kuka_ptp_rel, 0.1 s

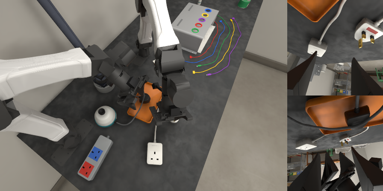R joints 72 -5 118 46 130 58, 233 -35 906, 70 6 -71, -10 100 -2, 67. L joints 46 20 93 33 85 0, 366 -38 884, 32 -46 -83, 75 66 -8, 75. Camera 394 -227 1413, -27 40 -88, 86 52 -3

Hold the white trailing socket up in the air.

R: PTP_REL {A1 3.58, A2 3.76, A3 -0.78, A4 -0.05, A5 3.72, A6 4.16}
L: PTP_REL {A1 1.80, A2 1.99, A3 -0.60, A4 -3.63, A5 -0.01, A6 -1.02}
